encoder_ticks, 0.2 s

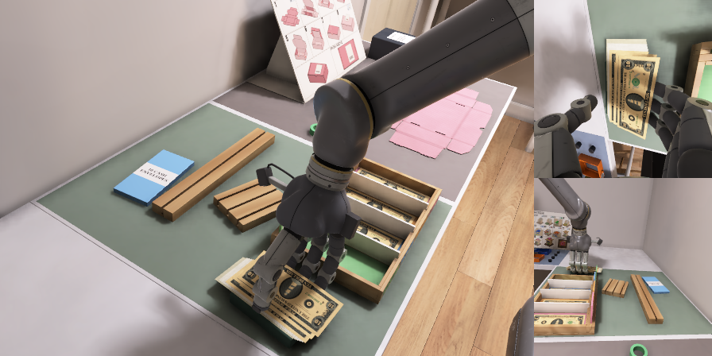R joints 8 10 7 127 12 49 70, 480 76 56, 6 30 -95, -19 -93 -31, 87, tips 0 -56 176, 30 54 178, 0 54 178, -30 54 178. Torso joints 599. Camera 330 522 602, 33 -73 -60, -87 -48 10
2136,2161,2130,3493,2182,2607,2842,87,0,-56,176,30,54,178,0,54,178,-30,54,178,599

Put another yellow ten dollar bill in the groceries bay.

2124,2145,2133,3480,2164,2635,2863,88,0,-57,176,30,54,178,0,54,178,-30,55,178,599
